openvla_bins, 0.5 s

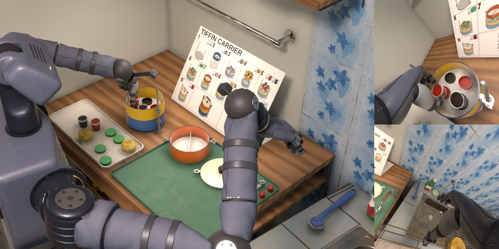R 203 71 1405, 1 78 63, 88 -30 36, 96, tips 15 -12 123, 21 106 124, 4 106 125, -13 107 122, -28 104 102. L -188 -95 2073, 1 76 65, -4 65 -76, 16, tips 16 -25 124, 15 -68 125, 7 -45 63, -10 -43 56, -22 -42 51. Base. Camera 1332, -1 -78 -63

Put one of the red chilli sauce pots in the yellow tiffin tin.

128 128 128 128 128 128 255 128 128 128 128 128 128 128 128 128 128 128 128 128 128 128 128 135 135 128 127 129 4 128 128 128 128 128 128 128 128 128 128 128 128 128 128 128 128 128 128
